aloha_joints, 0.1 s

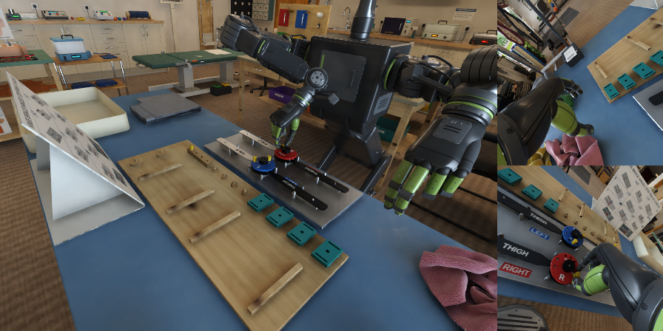R joints 105 8 -108 130 -117 95 -46, 342 -1 60, 3 -1 -100, 99 -17 3, 7, tips 15 31 124, 16 61 125, 7 45 63, -10 42 57, -22 42 51. L joints 84 78 -65 107 76 -77 29, 481 393 181, -1 0 -100, -100 0 1, 71, tips 15 -4 125, 24 -89 125, 6 -90 126, -10 -40 66, -21 -39 60. Torso joints 324. Base. Camera 906 456 440, -57 -62 -55, -76 65 4
[1.468, 1.354, -1.132, 1.868, 1.335, -1.340, 0.507, 0.74, 0.015, -0.004, 0.125, 0.024, -0.089, 0.125, 0.006, -0.090, 0.126, -0.010, -0.040, 0.066, -0.021, -0.039, 0.060, 1.840, 0.139, -1.884, 2.277, -2.041, 1.656, -0.807, 0.07, 0.015, 0.031, 0.124, 0.016, 0.061, 0.125, 0.007, 0.045, 0.063, -0.010, 0.042, 0.057, -0.022, 0.042, 0.051, 0.324, 0.000, 0.000, 0.000]

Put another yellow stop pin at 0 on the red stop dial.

[1.468, 1.355, -1.132, 1.868, 1.335, -1.340, 0.507, 0.74, 0.015, -0.004, 0.125, 0.024, -0.090, 0.125, 0.006, -0.089, 0.125, -0.010, -0.040, 0.066, -0.021, -0.039, 0.059, 1.853, 0.144, -1.869, 2.283, -2.023, 1.660, -0.813, 0.12, 0.015, 0.026, 0.124, 0.015, 0.066, 0.125, 0.007, 0.044, 0.066, -0.010, 0.041, 0.059, -0.022, 0.041, 0.053, 0.324, 0.000, 0.000, 0.000]
